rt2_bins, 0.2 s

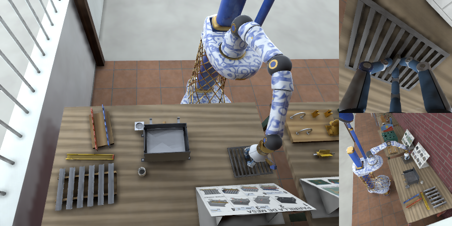R 674 27 22, 0 0 -100, 6 -100 0, 18, tips 0 -17 146, 15 9 147, -15 8 147. Base. Camera 981 -483 1114, -48 8 -87, 6 100 6

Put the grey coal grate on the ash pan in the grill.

0 128 128 128 128 128 128 238 128 130 128 126 126 128 130 127 127 128 128 128
